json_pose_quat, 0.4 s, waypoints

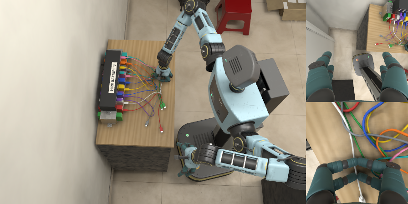R 289 -356 799, 7 12 -99, 83 -55 0, 0, tips 19 -4 110, 19 7 110, -19 8 110, -19 -7 110. L 344 227 1154, 29 -21 -93, -21 -97 15, 112, tips 19 66 131, 19 -66 131, -19 -66 131, -19 66 131. Base. Camera 522 477 2435, -8 -39 -92, -97 22 -1
{"right": {"position": [0.289, -0.356, 0.799], "rotation": [0.034, -0.879, -0.472, -0.060], "gripper": 0.000, "thumb": [0.019, -0.004, 0.110], "index": [0.019, 0.007, 0.110], "middle": [-0.019, 0.008, 0.110], "ring": [-0.019, -0.007, 0.110]}, "left": {"position": [0.344, 0.227, 1.154], "rotation": [0.093, 0.979, -0.093, 0.158], "gripper": 0.112, "thumb": [0.019, 0.066, 0.131], "index": [0.019, -0.066, 0.131], "middle": [-0.019, -0.066, 0.131], "ring": [-0.019, 0.066, 0.131]}, "base": [0.000, 0.000, 0.000]}

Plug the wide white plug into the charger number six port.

{"right": {"gripper": 0.010, "thumb": [0.019, -0.015, 0.109], "index": [0.019, 0.015, 0.109], "middle": [-0.019, 0.015, 0.109], "ring": [-0.019, -0.014, 0.109]}}
